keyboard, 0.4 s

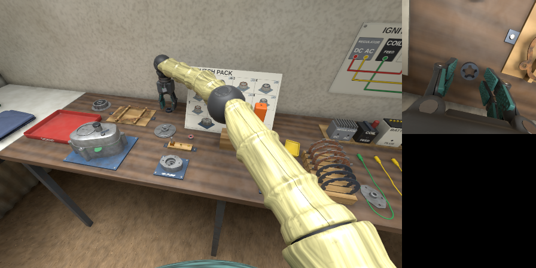R -185 532 864, 0 100 0, -98 0 21, 58. Base. Camera 571, 0 65 76, 100 0 0

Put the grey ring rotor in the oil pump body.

> f12 s1 x5
